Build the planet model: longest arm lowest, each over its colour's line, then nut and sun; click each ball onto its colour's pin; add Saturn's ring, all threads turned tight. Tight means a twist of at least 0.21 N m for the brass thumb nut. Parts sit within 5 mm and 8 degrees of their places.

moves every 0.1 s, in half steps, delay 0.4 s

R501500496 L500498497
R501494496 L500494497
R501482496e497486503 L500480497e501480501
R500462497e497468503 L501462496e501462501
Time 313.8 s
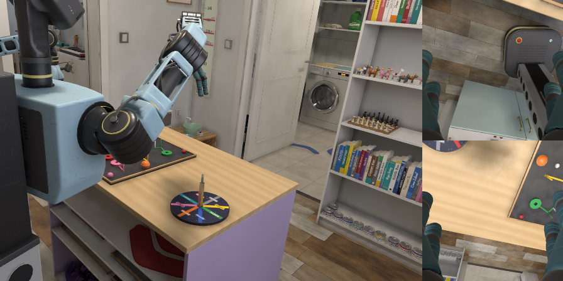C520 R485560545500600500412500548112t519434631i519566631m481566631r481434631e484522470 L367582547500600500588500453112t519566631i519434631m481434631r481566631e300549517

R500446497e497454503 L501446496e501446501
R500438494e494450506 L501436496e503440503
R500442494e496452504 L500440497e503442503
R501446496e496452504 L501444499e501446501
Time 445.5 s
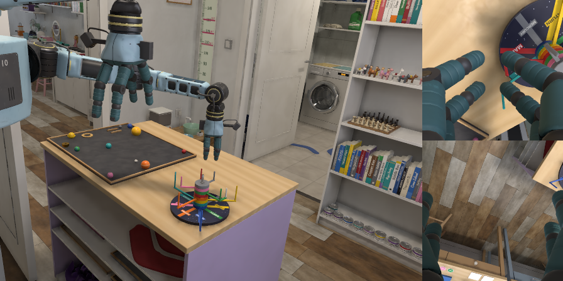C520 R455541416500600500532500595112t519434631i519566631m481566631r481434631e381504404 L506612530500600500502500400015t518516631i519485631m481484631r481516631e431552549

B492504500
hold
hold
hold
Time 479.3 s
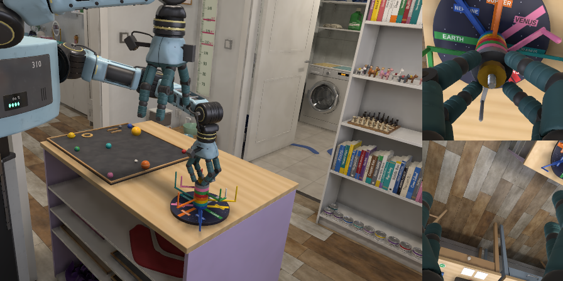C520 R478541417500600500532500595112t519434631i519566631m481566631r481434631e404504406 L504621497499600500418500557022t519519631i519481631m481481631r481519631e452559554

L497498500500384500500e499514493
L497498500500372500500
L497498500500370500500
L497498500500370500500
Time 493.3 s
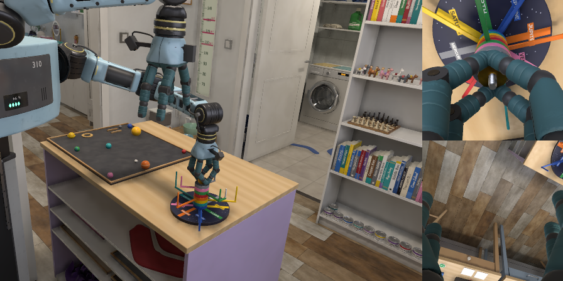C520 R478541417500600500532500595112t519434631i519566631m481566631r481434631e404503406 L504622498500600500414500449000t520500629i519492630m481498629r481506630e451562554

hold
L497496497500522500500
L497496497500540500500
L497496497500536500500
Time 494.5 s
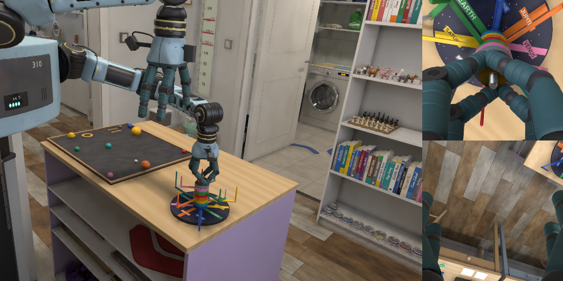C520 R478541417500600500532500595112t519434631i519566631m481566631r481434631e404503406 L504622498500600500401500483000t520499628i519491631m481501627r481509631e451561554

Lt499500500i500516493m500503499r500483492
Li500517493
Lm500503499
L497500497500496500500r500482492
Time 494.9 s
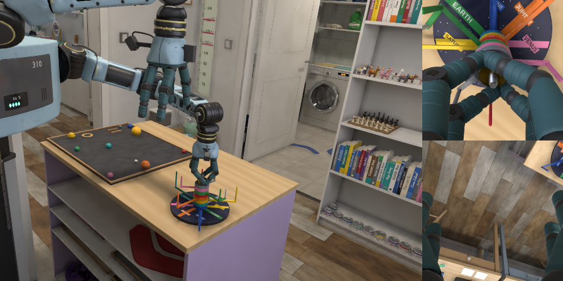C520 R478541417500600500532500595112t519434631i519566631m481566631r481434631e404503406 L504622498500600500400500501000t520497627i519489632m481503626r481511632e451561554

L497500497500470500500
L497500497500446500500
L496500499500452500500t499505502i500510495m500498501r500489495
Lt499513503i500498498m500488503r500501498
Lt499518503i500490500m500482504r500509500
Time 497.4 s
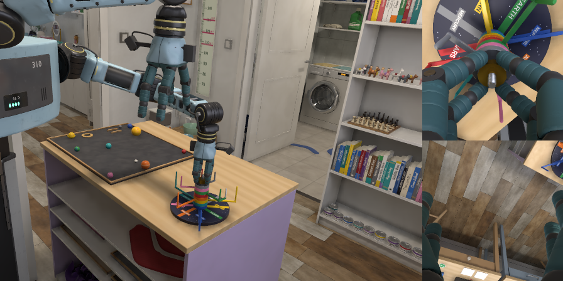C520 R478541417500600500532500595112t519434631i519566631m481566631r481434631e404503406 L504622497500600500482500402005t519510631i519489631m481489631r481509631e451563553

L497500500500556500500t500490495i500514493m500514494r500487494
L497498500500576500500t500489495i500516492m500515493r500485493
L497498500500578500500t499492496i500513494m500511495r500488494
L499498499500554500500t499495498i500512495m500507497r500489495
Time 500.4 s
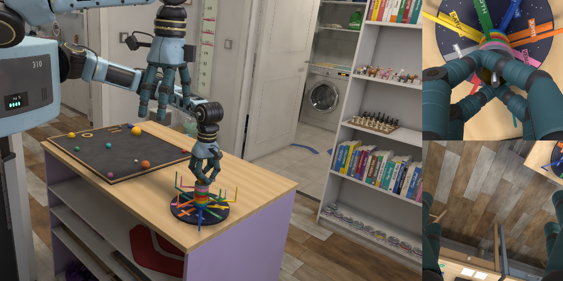C520 R478541417500600500532500595112t519434631i519566631m481566631r481434631e404503406 L504621498500600500408500460000t520495626i519487633m481500629r481507632e451561554

hold
L493502496500470500500
L493502496500444500500t499502501m500505497r500483492
L493502496500450500500t499507503i500514494m500500499r500490495
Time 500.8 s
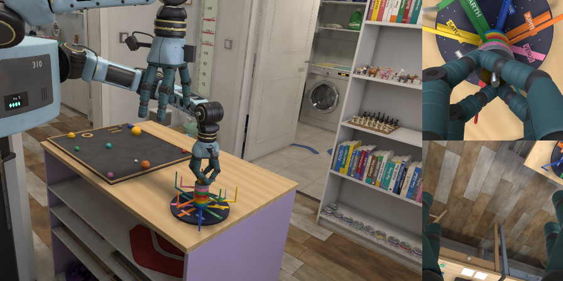C520 R478541417500600500532500595112t519434631i519566631m481566631r481434631e404503406 L504621498500600500404500471000t520494626i519487633m481500628r481509632e451561554

L496502496501474501500t499515504i500503497m500490501r500504498
L496502496t498521505i500494498m500485502r500513500
Lt498523505m500484502r500514500
Lt498525505m500488501r500513500
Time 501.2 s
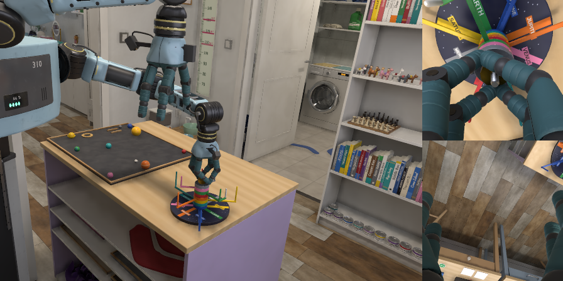C520 R478541417500600500532500595112t519434631i519566631m481566631r481434631e404503406 L504621498501600499413500450000t521497627i519488633m481498629r481505631e451561554

Lt498526506i500497500m500494500r500510500
Lt498527506m500498500
L493498499500492500500t499507502r500502501
L497500500500454500500t500495500r500498501
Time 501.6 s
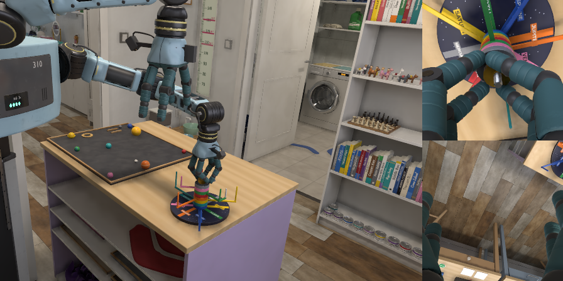C520 R479541418499600500532500595112t519434631i519566631m481566631r481434631e404503406 L505621498500600500415500447003t520503626i519484631m481484631r481515631e451561554

L500500500500420500500t501491499r500496500
L500500500500428500500
L497498500r500498500
L496498499501488499500t500498500
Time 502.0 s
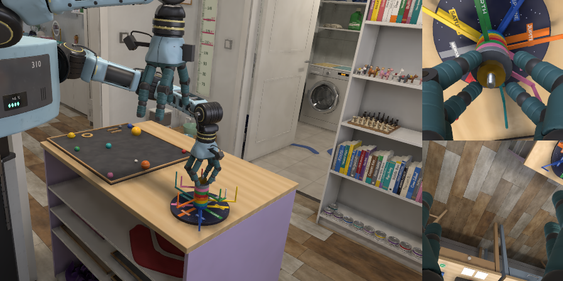C520 R478541417500600500532500595112t519434631i519566631m481566631r481434631e404503406 L503621497500600500420500440027t518525632i519482631m481481631r481522631e451561554

hold
L497498500
hold
Lt500495500i500505500m500505500r500495500
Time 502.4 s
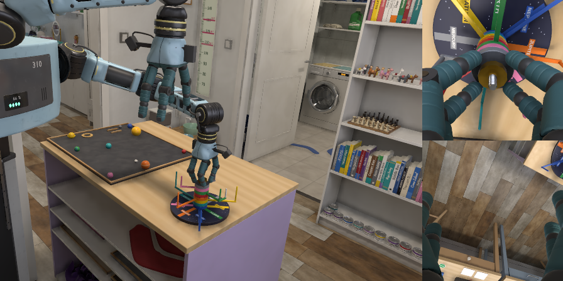C520 R478541417500600500532500595112t519434631i519566631m481566631r481434631e404503406 L504622497500600500443500418021t519519631i519482631m481481631r481519631e451562554

hold
L500500500t500495500i500505500r500495500
Lt500495500i500505500m500505500r500495500
Lt500495500i500505500m500505500r500495500
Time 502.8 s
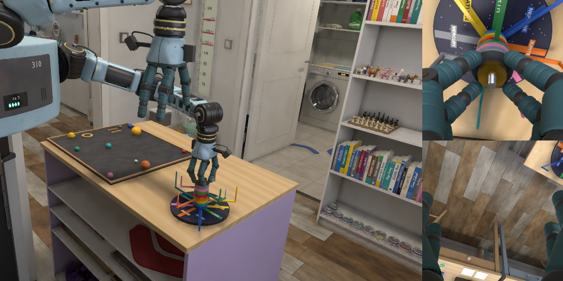C520 R478541417500600500532500595112t519434631i519566631m481566631r481434631e404503406 L504622497500600500443500418020t519518631i519482631m481481631r481519631e451562554

Lt500495500i500505500r500495500
L497500500500508500500t500499500i500505500m500505500r500499500
L497500500500542500500i500505500m500500499
L497500500500576500500t500494497i500508496m500509496r500490496
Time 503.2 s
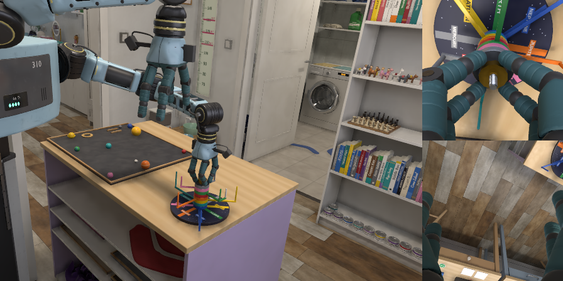C520 R478541417500600500532500595112t519434631i519566631m481566631r481434631e404503406 L504622497500600500443500418008t519512631i519488631m481487631r481513631e451562553

L497500500500568500500t500488494i500516491m500517492r500480491
L497500500500538500500t500484492i500522486m500523488r500473485
L497498500i500520488r500478488
hold
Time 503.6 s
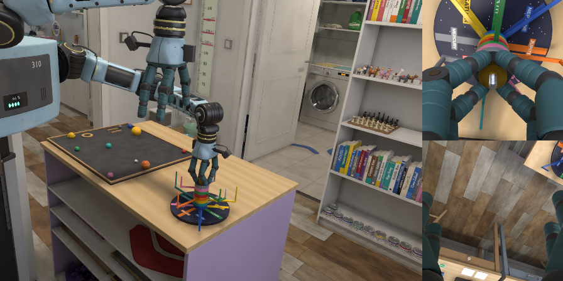C520 R478541417500600500532500595112t519434631i519566631m481566631r481434631e404503406 L504622497500600500432500427002t519510631i519491632m481489631r481513632e451562553

Lt499490495i500516491m500513493r500486492
Li500516491r500485491
Lt499490495m500514492
Li500517491r500484491
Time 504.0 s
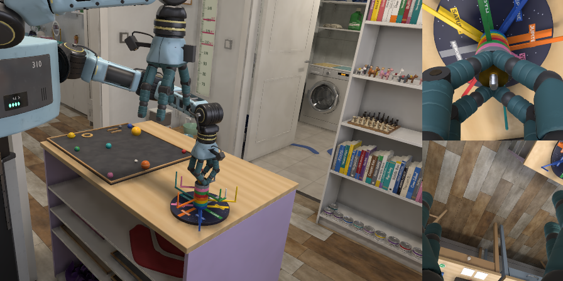C520 R478541417500600500532500595112t519434631i519566631m481566631r481434631e404503406 L504622498500600500416500445000t520504629i519496629m481496628r481504629e451561554

L497494497
Lt498489495i500518490m500515491r500483491
Lm500516490r500483490
Lt499488494i500519489m500517490r500482489
hold
hold
L497494497500520500500
L497494497500538500500
L497494497500536500500
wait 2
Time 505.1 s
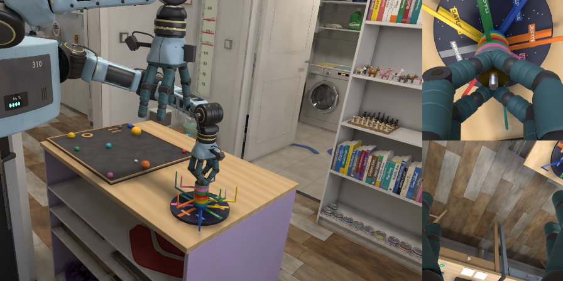C520 R478541417500600500532500595112t519434631i519566631m481566631r481434631e404503406 L504622498500600500415500448000t520503629i519496629m481496628r481504629e451561554

hold
hold
hold
hold
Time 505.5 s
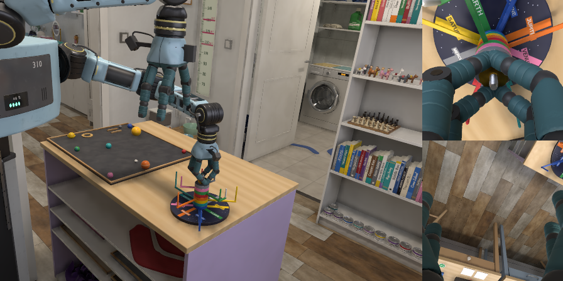C520 R478541417500600500532500595112t519434631i519566631m481566631r481434631e404503406 L504622498500600500408500461000t520501628i519495630m481498628r481506629e451561554

L497494497500522500500
L497494497500540500500
L497494497500538500500
hold
Li500523487m500513492r500477487
hold
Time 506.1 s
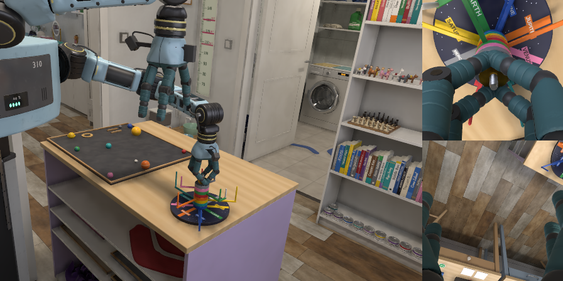C520 R478541417500600500532500595112t519434631i519566631m481566631r481434631e404503406 L504622498500600500404500471000t520500628i519494630m481499627r481507630e451561554

hold
L496496496500524500500
L496496496500540500500
L496496496500538500500
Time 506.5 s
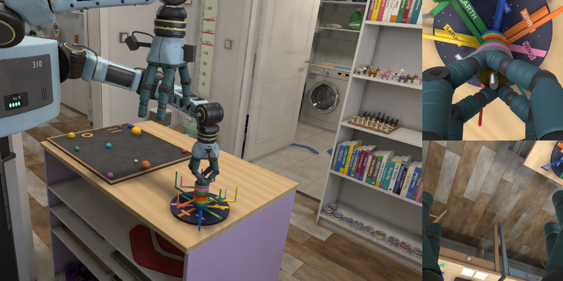C520 R478541417500600500532500595112t519434631i519566631m481566631r481434631e404503406 L504622498500600500402500480000t520499627i519493631m481501627r481508631e452561554

Lr500474486
Lm500510494
Li500526485
hold
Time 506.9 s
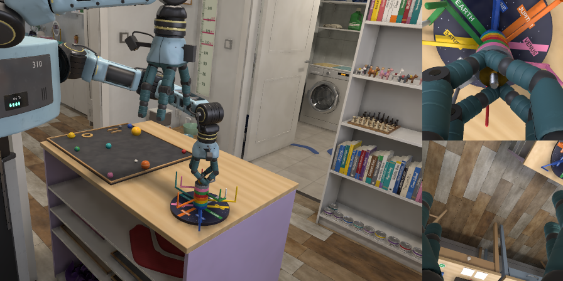C520 R478541417500600500532500595112t519434631i519566631m481566631r481434631e404503406 L504622498500600500400500497000t520498626i519491632m481503626r481511632e452560554

L497498497500498500500t498491495i500530481m500513491r500470482
L497498497500482500500t498490494i500532479m500516489r500467479
L497498497501464499500t498489494i500533479
L497498497501452499500
L494500497500450500500t499490494i500530480
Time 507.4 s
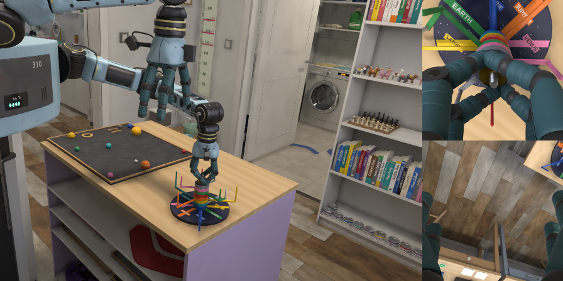C520 R478541417500600500532500595112t519434631i519566631m481566631r481434631e404503406 L504622498500600500400500498000t520498626i519490632m481503626r481511632e452560554

L494500497500464500500t499498498i500519487m500507495r500479487
L497500497500480500500t499515503i500498497m500488503r500502497
Lt499526504i500481500m500474505r500518500
Lt499527504i500477501m500471505r500522501
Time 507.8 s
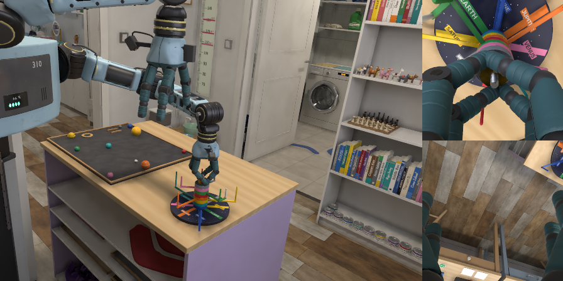C520 R478541417500600500532500595112t519434631i519566631m481566631r481434631e404503406 L504621498500600500404500473000t520499627i519493631m481501626r481507631e452560554

Lt499523502i500477501m500471504r500522501
Lt499508500i500490500m500486501r500510500
Lt499500500i500498500m500497500r500502500
Lm500503500
